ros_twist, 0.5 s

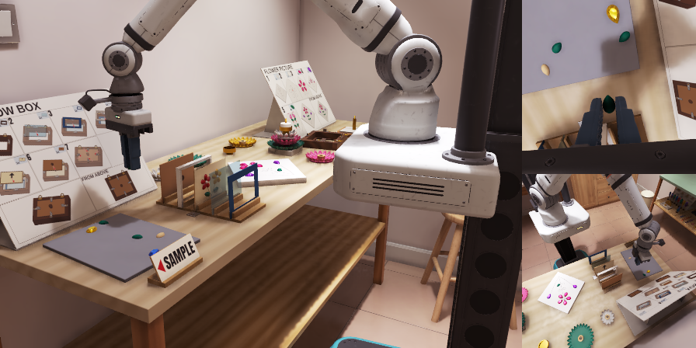R 602 254 900, 0 0 -100, 94 -35 0, 14. Base. Camera -43 1089 1200, 36 -88 -31, -93 -37 0

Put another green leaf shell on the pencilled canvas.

twist: {linear: {x: -0.097, y: -0.214, z: 0.000}, angular: {x: 0.00, y: 0.00, z: -0.17}}
gripper: {position: 0.013}
cmd_vel: {linear: {x: 0.000, y: 0.000}, angular: {z: 0.000}}
